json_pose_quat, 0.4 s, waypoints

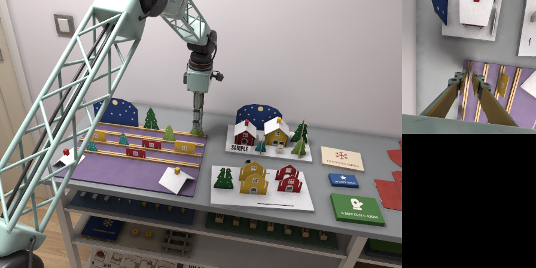R 929 -210 85, 0 0 -100, -100 -3 0, 22. Camera -255 -398 857, 81 12 -57, 18 -98 5
{"arm": {"position": [0.929, -0.210, 0.085], "rotation": [0.001, 0.716, -0.698, 0.001], "gripper": 0.022}}

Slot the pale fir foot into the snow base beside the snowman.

{"arm": {"rotation": [-0.002, 0.718, -0.696, 0.001], "gripper": 0.000}}
